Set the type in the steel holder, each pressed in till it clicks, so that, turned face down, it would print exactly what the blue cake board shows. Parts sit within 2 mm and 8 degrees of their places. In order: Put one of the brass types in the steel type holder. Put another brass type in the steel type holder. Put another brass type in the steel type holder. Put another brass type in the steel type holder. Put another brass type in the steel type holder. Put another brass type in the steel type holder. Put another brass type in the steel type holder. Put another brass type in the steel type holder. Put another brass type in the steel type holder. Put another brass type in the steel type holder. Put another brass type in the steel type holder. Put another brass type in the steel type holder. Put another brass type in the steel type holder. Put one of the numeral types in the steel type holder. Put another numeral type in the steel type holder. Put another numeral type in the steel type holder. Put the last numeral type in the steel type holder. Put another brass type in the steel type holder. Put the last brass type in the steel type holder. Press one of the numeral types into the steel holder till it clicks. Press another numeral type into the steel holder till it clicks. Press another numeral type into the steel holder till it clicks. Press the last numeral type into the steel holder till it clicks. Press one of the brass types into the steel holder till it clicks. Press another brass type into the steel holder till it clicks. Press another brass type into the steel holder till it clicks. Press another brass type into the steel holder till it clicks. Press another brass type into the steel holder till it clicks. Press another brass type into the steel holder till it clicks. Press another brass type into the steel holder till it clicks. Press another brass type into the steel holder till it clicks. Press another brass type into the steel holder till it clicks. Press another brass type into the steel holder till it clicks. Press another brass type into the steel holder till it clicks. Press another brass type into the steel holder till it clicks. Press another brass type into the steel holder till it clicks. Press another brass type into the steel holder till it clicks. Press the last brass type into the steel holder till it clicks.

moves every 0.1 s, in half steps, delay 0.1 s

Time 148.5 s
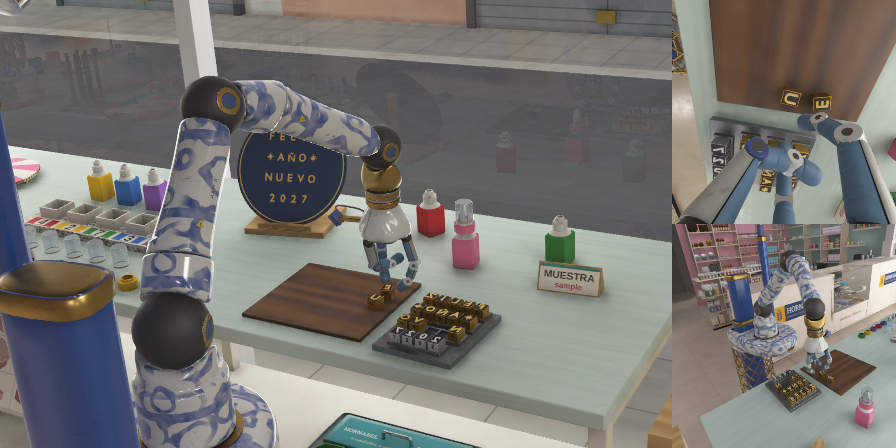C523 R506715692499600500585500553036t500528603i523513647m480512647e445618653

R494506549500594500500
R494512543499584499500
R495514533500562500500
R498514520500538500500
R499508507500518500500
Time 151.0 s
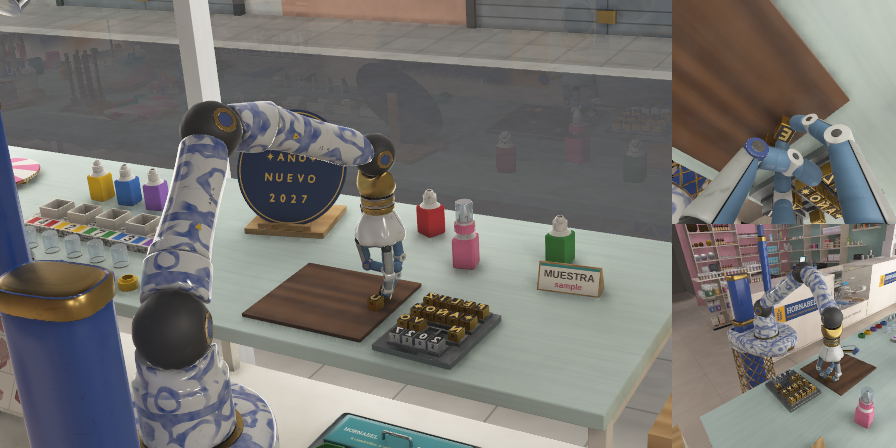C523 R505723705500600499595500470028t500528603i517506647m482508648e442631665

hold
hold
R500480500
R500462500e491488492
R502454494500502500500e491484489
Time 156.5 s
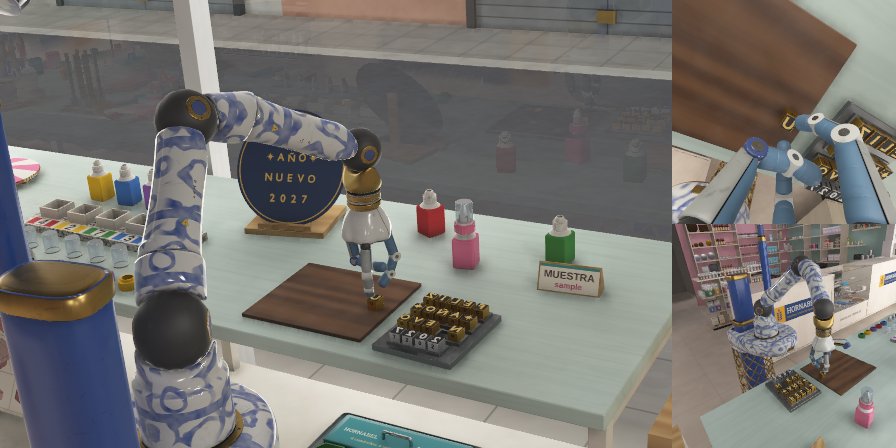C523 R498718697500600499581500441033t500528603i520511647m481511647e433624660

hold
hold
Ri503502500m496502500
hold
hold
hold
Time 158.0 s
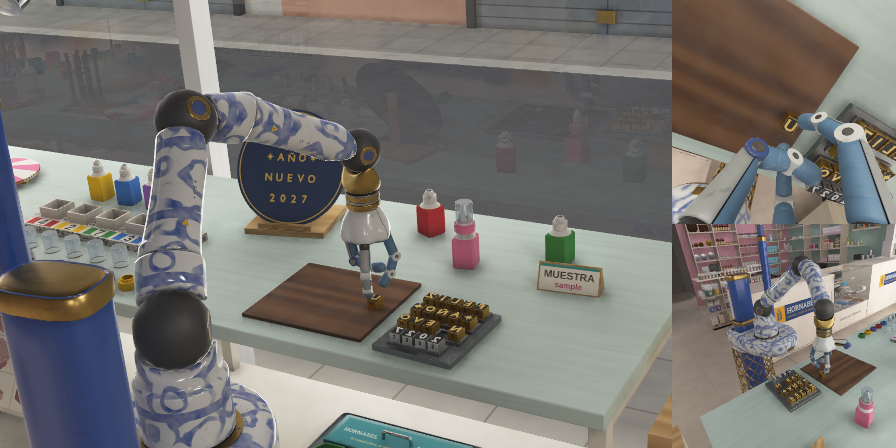C523 R498719697500600500581500441038t500528603i523513647m477513647e433625661

R499526501
R500522500
hold
R500504500
hold
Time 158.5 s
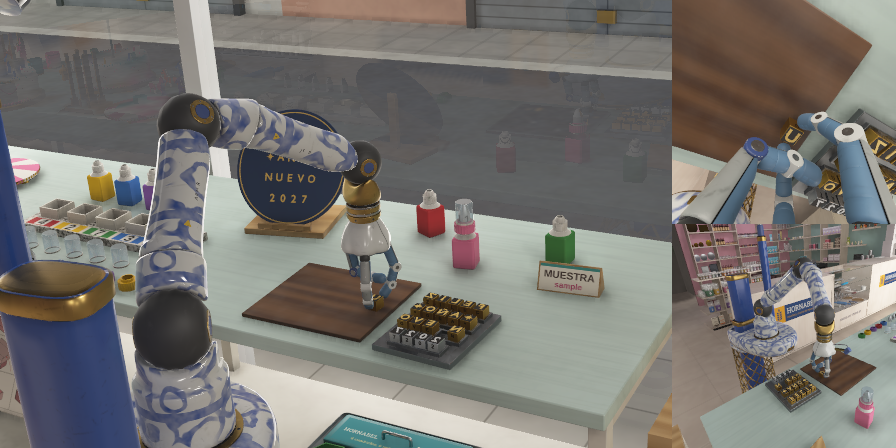C523 R498723697500600500580500440038t500528603i523513647m477513647e434626662

hold
Ri492496500m508496500
hold
Rm507496499
Ri494497499m506497498
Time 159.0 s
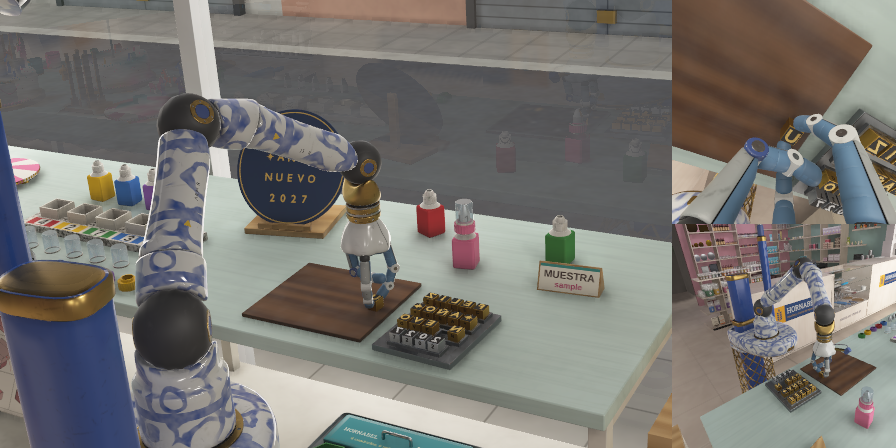C523 R498723697500600500580500440031t500528603i519510648m481510648e434626662

Ri491496498m509496497
Ri489495496m511496495
Ri486495494m514496494
Ri485496493m516497493
Ri483498491m518498492
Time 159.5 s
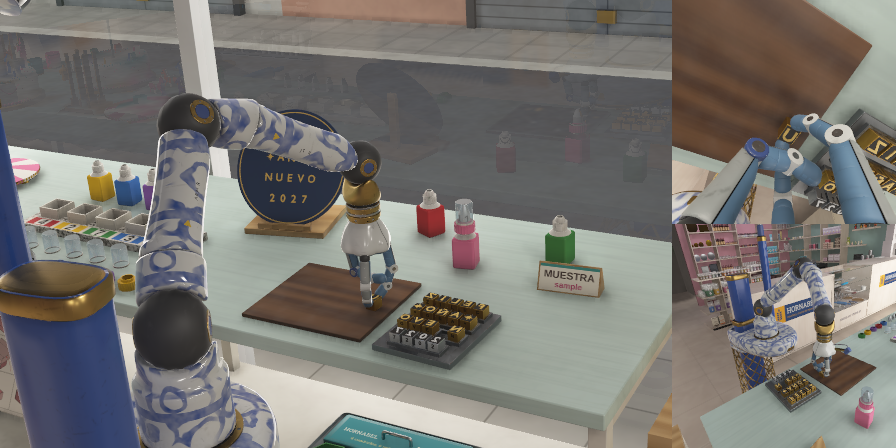C523 R498723697500600500580500440028t500528603i517507647m482508647e434626662

hold
hold
hold
R500480500
R501462499
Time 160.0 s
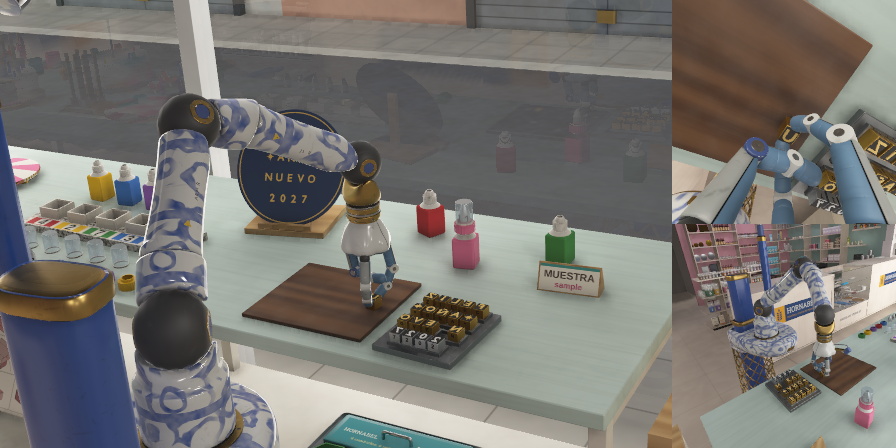C523 R498722697500600500580500440028t500528603i517507646m483508647e434626662

R504454493
R512456487
R529466464e509486487
R550480440
R571490413
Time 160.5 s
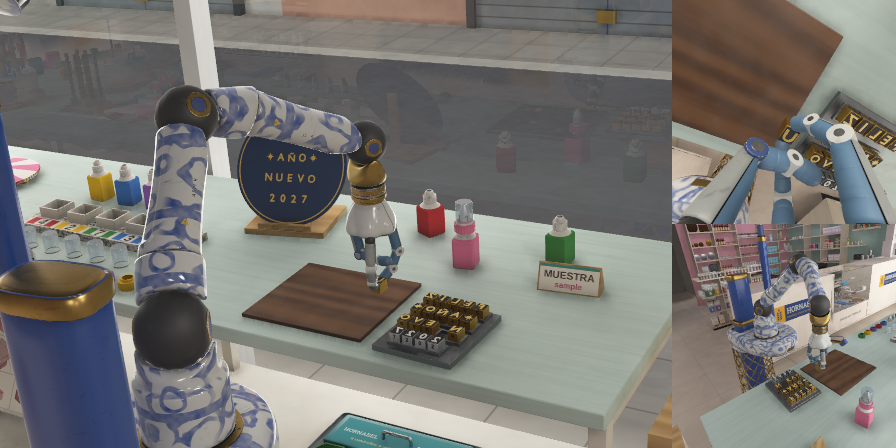C523 R504713690500600500580500440028t500528603i517507646m483508647e436621658

R584496396
R586500394
R576502405
R555504431
R534504455
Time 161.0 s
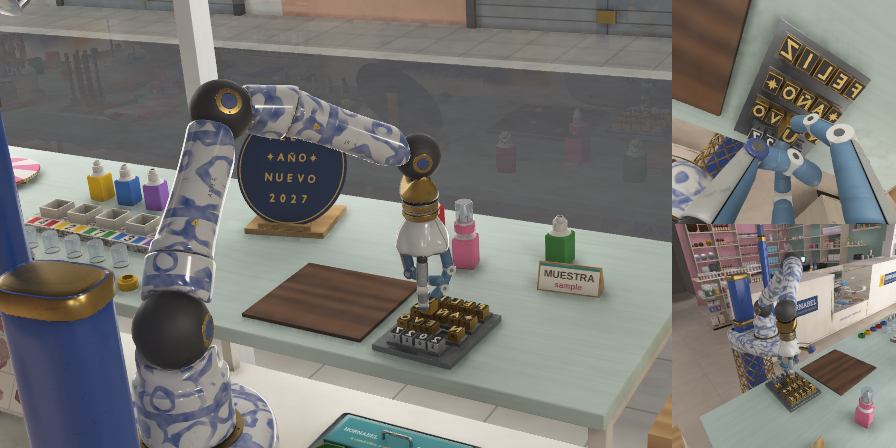C523 R523713666499600500580501440028t500528603i517507646m483508647e450619652

R516502479
hold
hold
hold
R500518503497498497500e497514516
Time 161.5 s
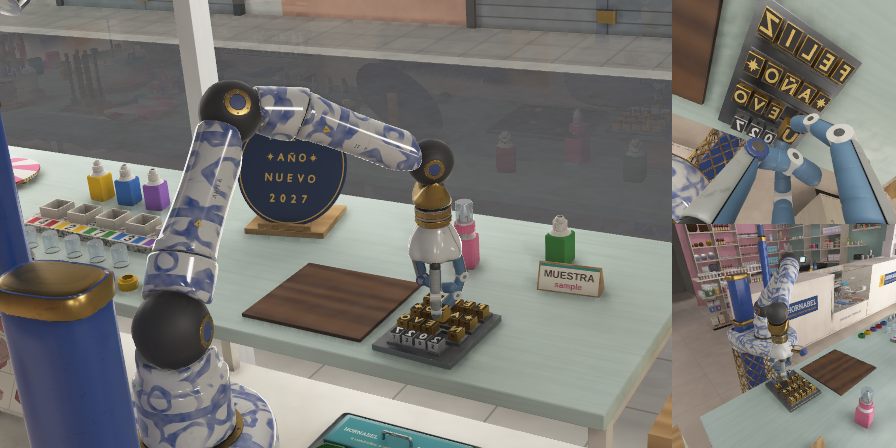C523 R525713663500600500580500440028t500528603i517507646m483508647e452619651

R502536504493498496500
R502536504
R500526500
R500518497
R500512500
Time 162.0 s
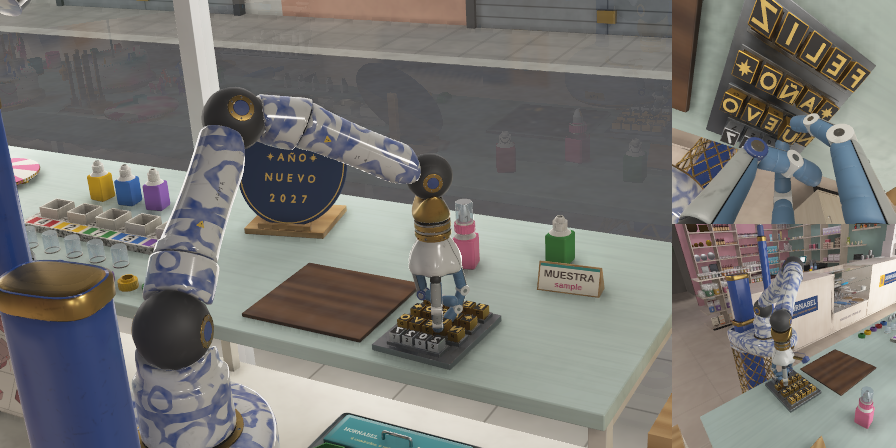C523 R526721663501600496581497441028t500528603i517507646m483508647e452624656

R500506500
Ri498503501m503502500
Ri496505502m506502500
Ri494506502m509503499
Ri497505501m505506497
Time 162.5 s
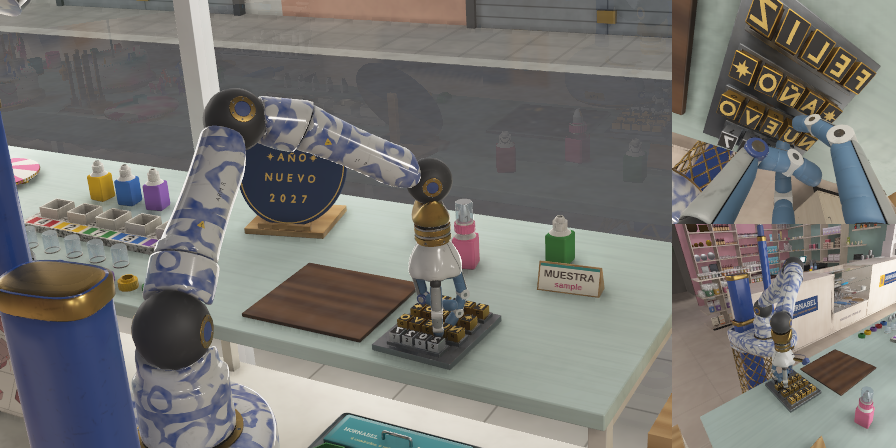C523 R526722663501600496581497441030t500528603i518510649m482510648e452624656

Ri499504499m502508497
Ri500502497m497509497
Ri503501497m497506497
Ri503498497m497500498
Ri502496498m498494500
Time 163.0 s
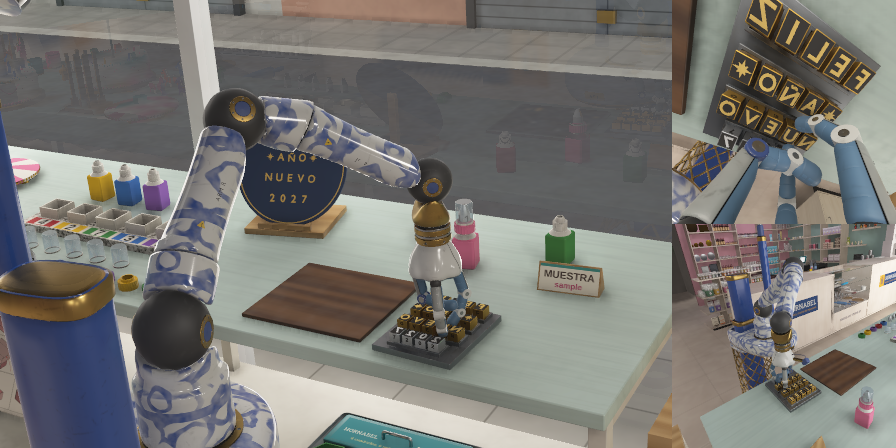C523 R526722663501600496581497441037t500528603i520512646m479518644e453624656

Ri500497501m500494502
Ri499499502m502496502
Ri498500503
Ri497500503
hold
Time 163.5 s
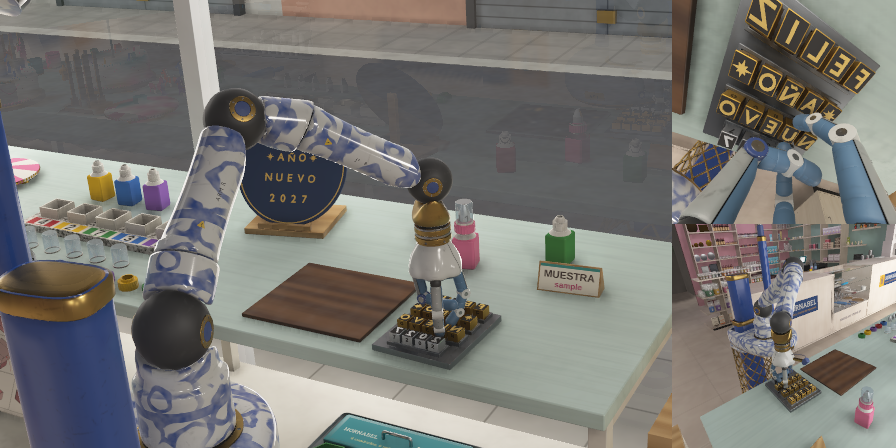C523 R526722663501600496581497441033t500528603i519509648m480512646e452624656

Ri499500500
Ri500500498
R500498500i502501497m501499501
R500486500i505502497m502498501
R500474500i502500498m502498500
R500468494504500504500i500499500m501499499
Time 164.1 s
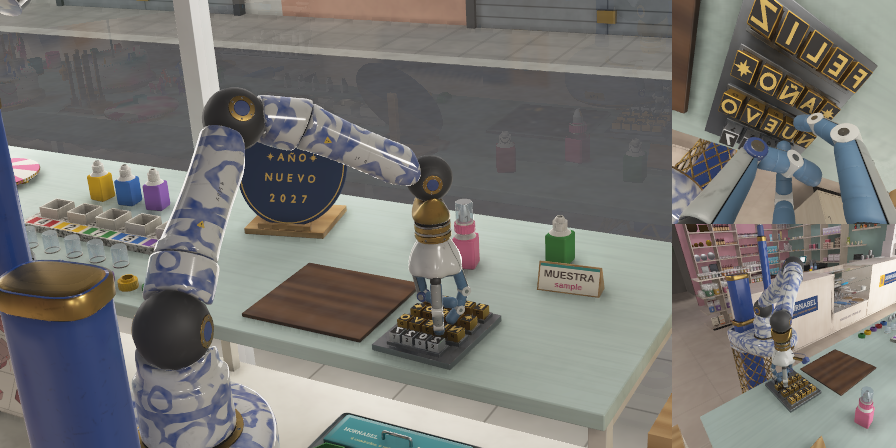C523 R526719663501600497581497441033t500528603i521510646m481511647e452623655

R499470486509500511500i498500501m499501499
R500480470517500520500i499501501
R499490459523500528500m499501500
R499498453525500533500
R497502455525500532500i500501500
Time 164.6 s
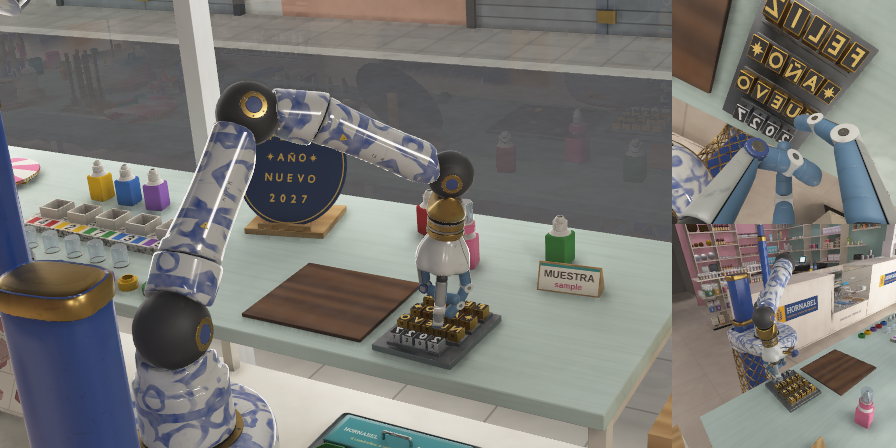C523 R525715657486598510580518442033t500528603i520510647m480511646e459619648

R495504466520500526500
R497502479512502516500
R499502492506502508500
R500500497
hold
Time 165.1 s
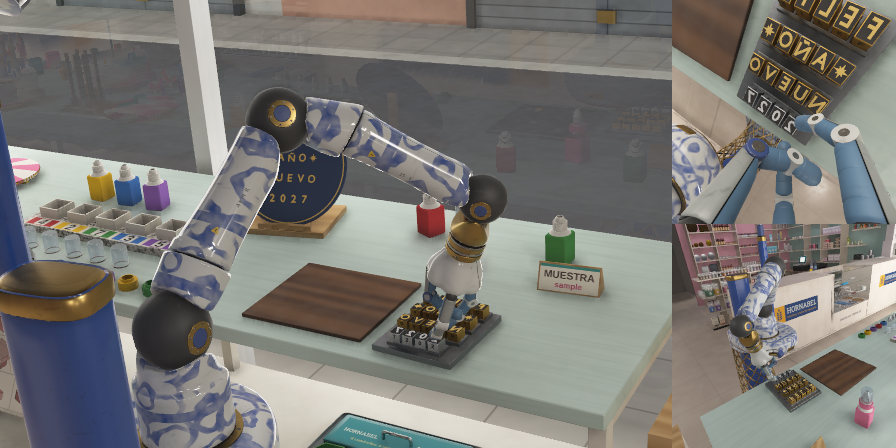C523 R524715651470593522575538445033t500528603i520511647m480511646e470621641

hold
R500500500
Rt500504502i499500502m501499502
Rt500506515i496500505m503498505
Rt500504525i494501507m504497508
Rt500502521i497503507m500499507
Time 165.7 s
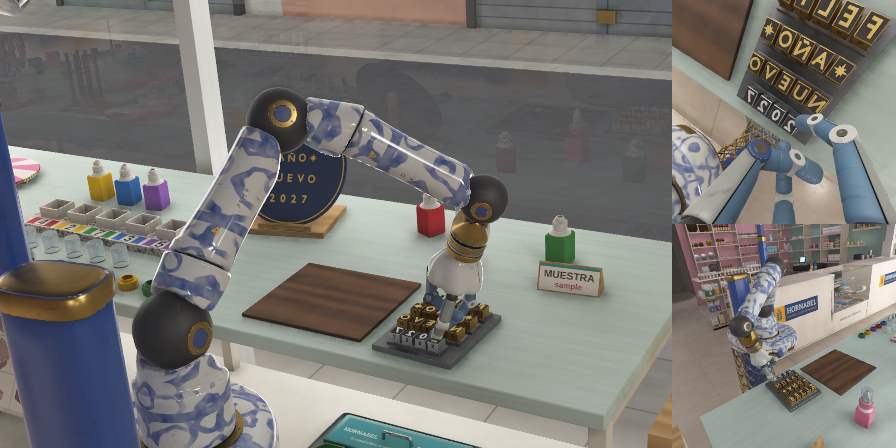C523 R524715651470593522575538445036t500533614i519512651m481511651e470621641

Rt500500510i494500502m504497502
Rt500499503i495498500
Rt500501499m504498500
Rt500497503i497497497m503498497
Rt500485510i496495486m505497486
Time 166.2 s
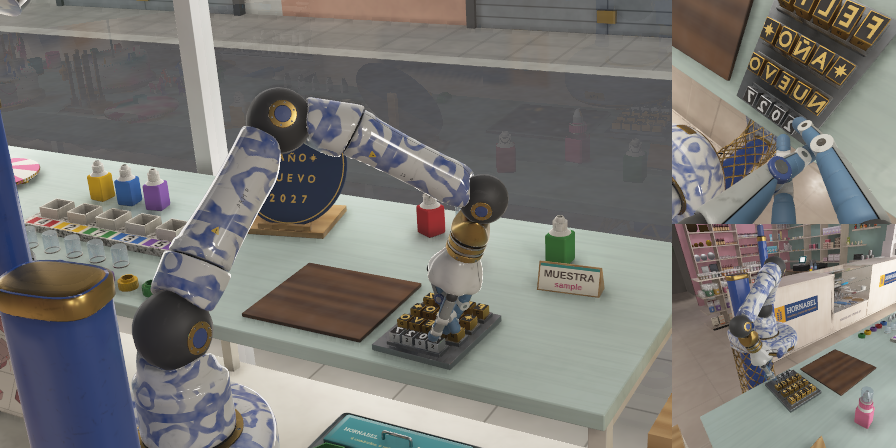C523 R524715651470593522575538445031t500534630i513513655m484508655e470621641

Rt500475515i500496468m503499468
Rt500471514i507500460m495504460
Rt500483507i509504469m492506470
Rt500487507
Rt500492503i503503497m497502494
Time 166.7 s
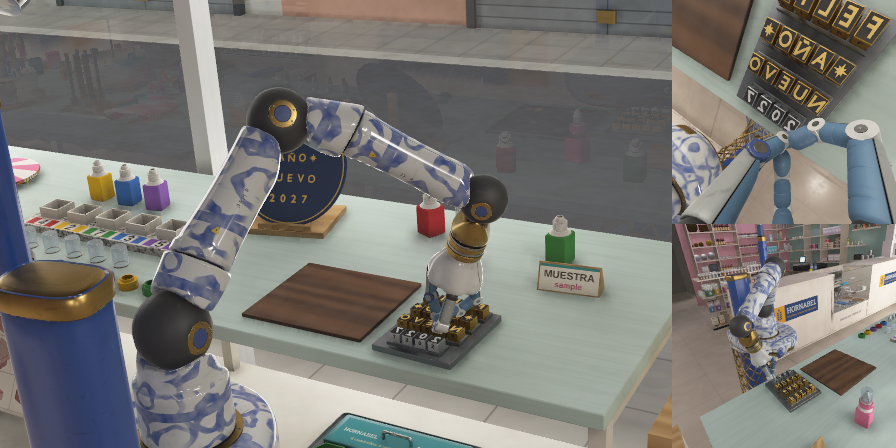C523 R524715651470593522575538445010t500505645i515508612m486508612e470621641

Ri501501498m498501498
R500502500t500496501
R500510500
R500516500
hold
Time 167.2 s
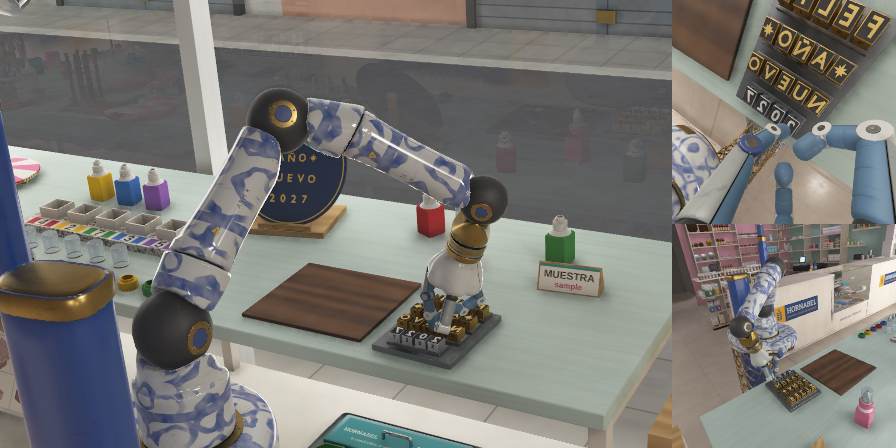C523 R524716651470593522575538445010t500500647i516510608m483510609e470621641

hold
hold
R500502500
R500508500
R500524500
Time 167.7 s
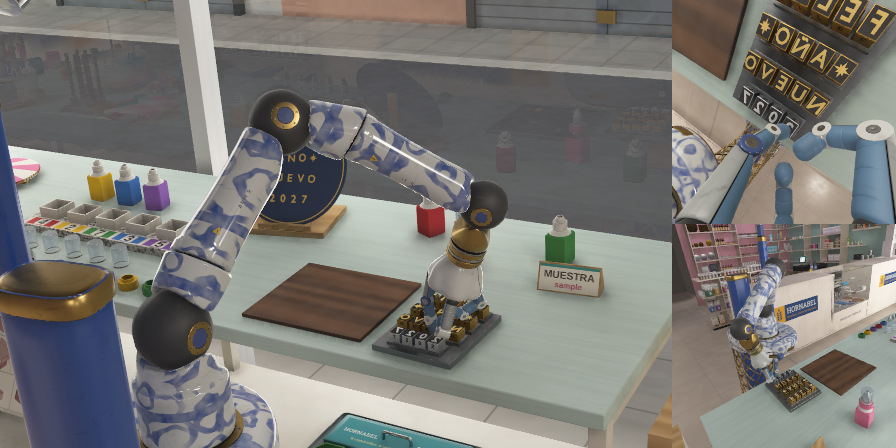C523 R524718651470593522575537445010t500500647i516509608m483510609e471622642

R500538500
R501530499
Rt500501500
hold
Rt500503500
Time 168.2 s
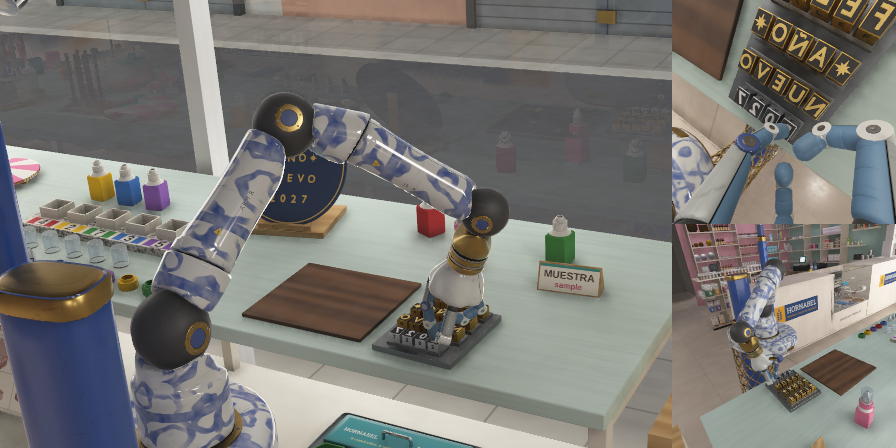C523 R524720651470592523575538446011t500498647i516510608m483510609e473623642

R500522500
R500502500
R496482502t500504500
R480482514
R465496525t500500499
R471524520t500498500
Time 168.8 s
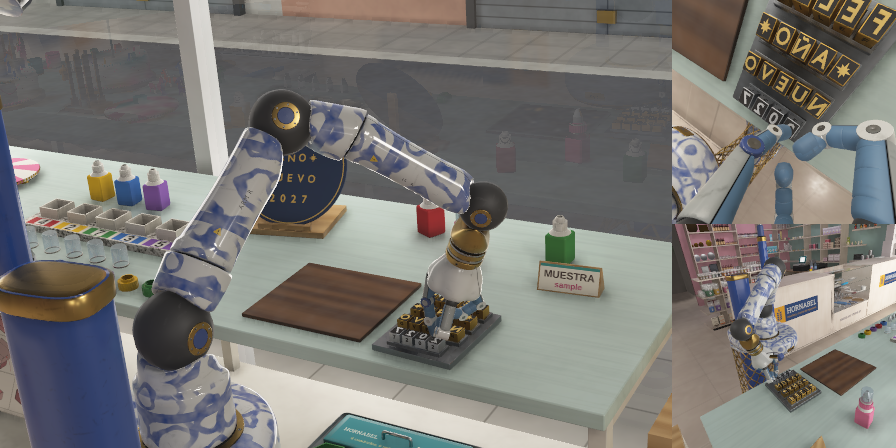C523 R521718653470593522575538445011t500502647i516510608m483510609e468621642

R491536508
R500528500
hold
R500526500
hold
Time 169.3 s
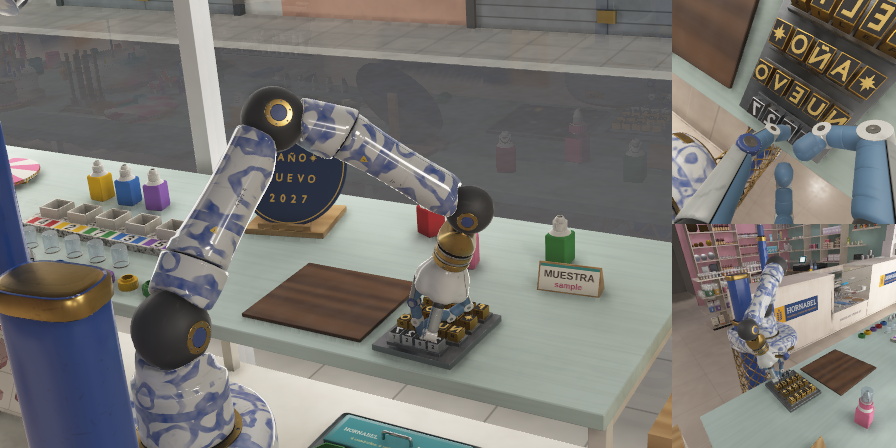C523 R519720655470593523575538445010t500500645i516510608m483510609e469621643

R500522500t500500502
R500502500
R497482503
R480482514t500499502
R465496522t500499500e471488509
R473522519
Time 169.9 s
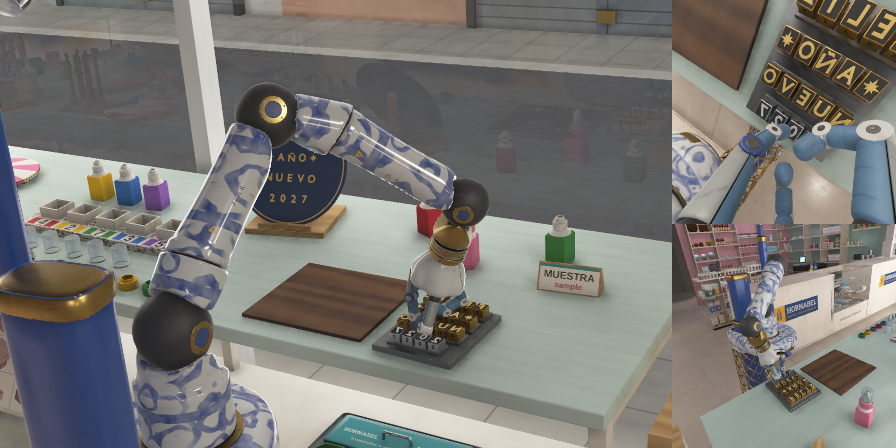C523 R515718657470593522575537445010t500500647i516510608m483510609e464619643

R491538508t500500499
R501530499
hold
hold
R500502500
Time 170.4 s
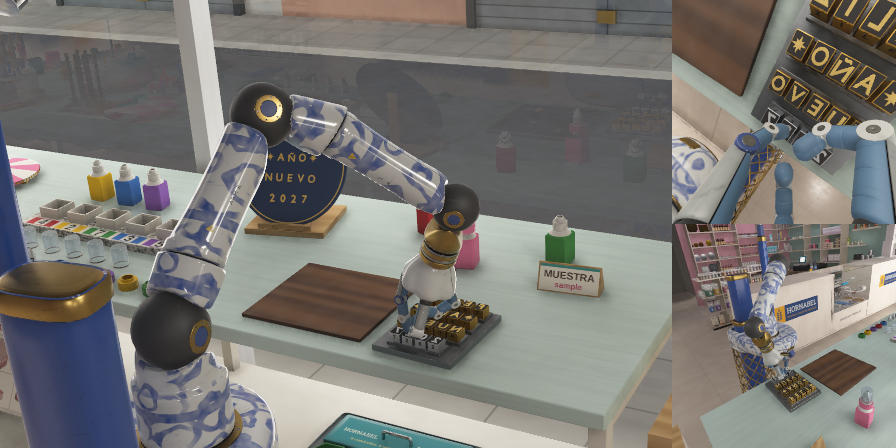C523 R514720658470592523575538445011t500498646i516510608m483510609e465619644

R497482503
R480482514t500502500
R465496522
R474522520
R491536508
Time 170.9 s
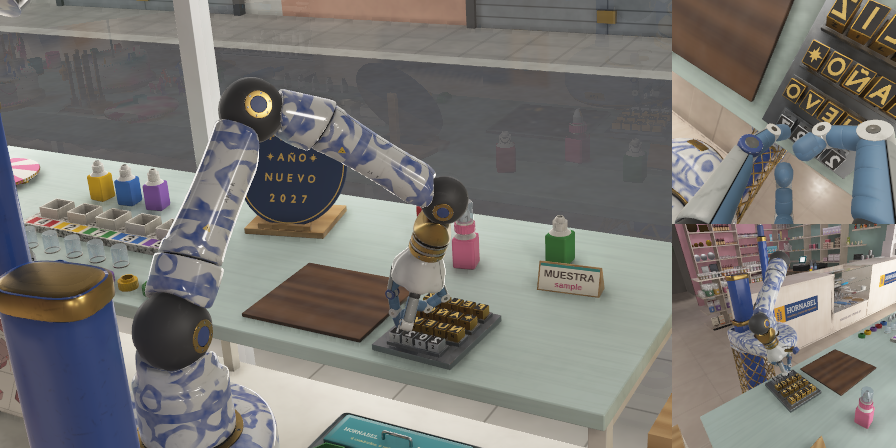C523 R509720662470593522575537445010t500501646i516510608m483510609e460617644

R500530500t500499500
Rt500499501
Rt500500501
Rt500501501
R500522500
R500502500
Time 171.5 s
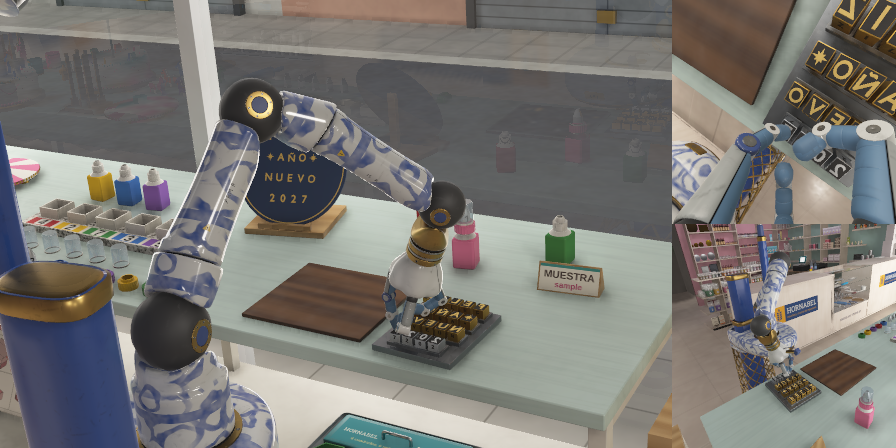C523 R509720662470592523575538445010t500500645i516510608m483510609e461617644

R502482507t500502501
R514482542t500500502
R526494571t500499501e509528535
R521508558
R509512524
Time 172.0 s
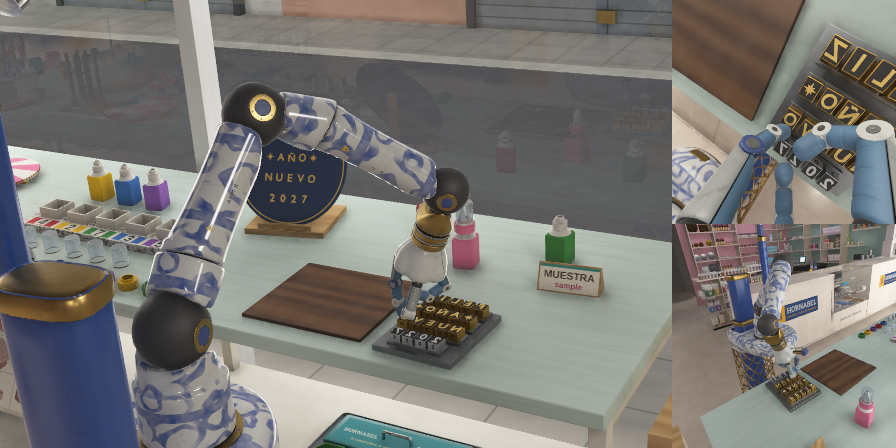C523 R512719672470593522575537445010t500500647i516510608m483510609e461621648

R500520500
R500530497
R500530500
hold
hold
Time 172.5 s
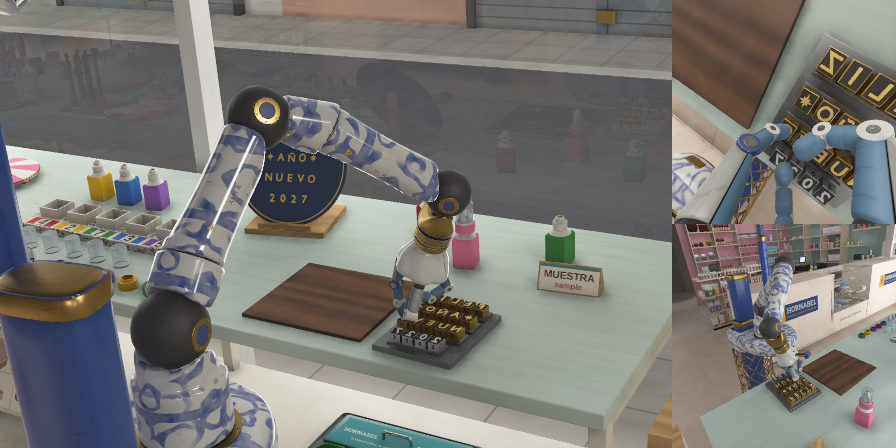C523 R512720672470592523575538445010t500499646i516510608m483510609e463622649

R500502500
R504482498t500501500
R519482488t500501500
R532496475
R529524480
R511538491
